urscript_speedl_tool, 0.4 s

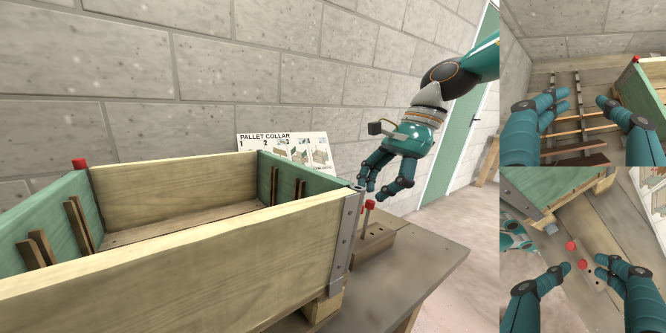R 279 161 346, -35 94 3, 8 0 100, 34, tips 0 -26 145, 12 25 147, -12 25 146. L -437 0 71, -21 68 71, 96 1 27, 38, tips 0 28 145, 12 -27 146, -12 -27 146. Base. Head -31 17. Camera 1082, 0 30 95, 100 0 0

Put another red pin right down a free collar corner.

speedl(in_tool([-0.013, -0.003, 0.026, 0.00, -0.02, 0.00]), a=5) # right
rq_move(202) # right
set_thumb([0.000, 0.010, 0.000]) # right
set_index([0.000, -0.011, 0.000]) # right
set_middle([0.000, -0.010, 0.000]) # right
speedl(in_tool([0.000, 0.000, 0.000, 0.00, 0.00, 0.00]), a=5) # left
rq_move(180) # left
set_thumb([0.000, 0.000, 0.000]) # left
set_index([0.000, 0.000, 0.000]) # left
set_middle([0.000, 0.000, 0.000]) # left
set_base([0.000, 0.000, 0.000])
set_head([0.00, 0.00])
